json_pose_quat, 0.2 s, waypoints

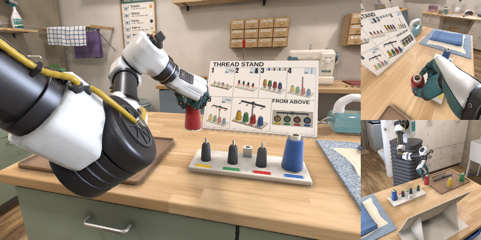R 502 -596 163, 55 -19 -81, -33 -94 0, 22, tips 15 20 124, 15 69 125, 7 44 63, -10 42 57, -22 41 52. Base. Camera -147 -407 317, 94 -22 -28, -23 -97 -2
{"arm": {"position": [0.502, -0.596, 0.163], "rotation": [0.049, 0.938, -0.160, 0.303], "gripper": 0.022, "thumb": [0.015, 0.020, 0.124], "index": [0.015, 0.069, 0.125], "middle": [0.007, 0.044, 0.063], "ring": [-0.010, 0.042, 0.057], "little": [-0.022, 0.041, 0.052]}, "base": [0.000, 0.000, 0.000]}

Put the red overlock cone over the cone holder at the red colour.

{"arm": {"position": [0.464, -0.636, 0.171], "rotation": [0.069, 0.926, -0.221, 0.299], "gripper": 0.007, "thumb": [0.016, 0.034, 0.121], "index": [0.017, 0.056, 0.122], "middle": [0.007, 0.045, 0.062], "little": [-0.022, 0.042, 0.051]}}
